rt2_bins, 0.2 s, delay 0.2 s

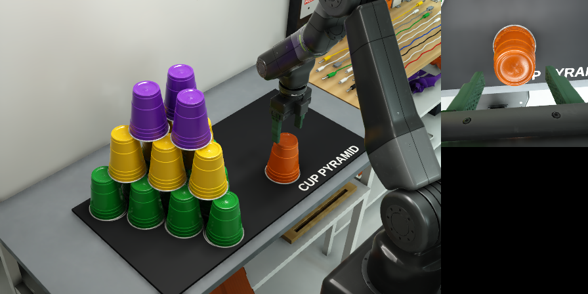R 534 -198 159, 0 0 -100, 0 -100 0, 80. Base. Camera -198 806 1143, 53 -55 -65, -70 -71 2

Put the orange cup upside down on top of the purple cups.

0 128 128 104 128 128 128 76 128 128 128
